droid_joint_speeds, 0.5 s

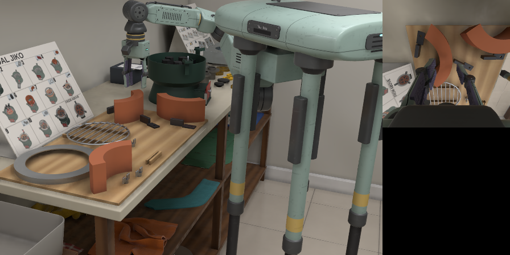R joints 26 115 -72 108 119 -99 142, 577 237 143, 0 0 -100, -81 -58 0, 47. Torso joints 601. Base. Camera -934 1023 606, 78 -53 -35, -55 -83 3

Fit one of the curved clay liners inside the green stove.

[-0.01, -0.01, -0.02, 0.02, -0.02, 0.02, 0.01, 0.61, 0.000, 0.000, 0.000, 0.000]
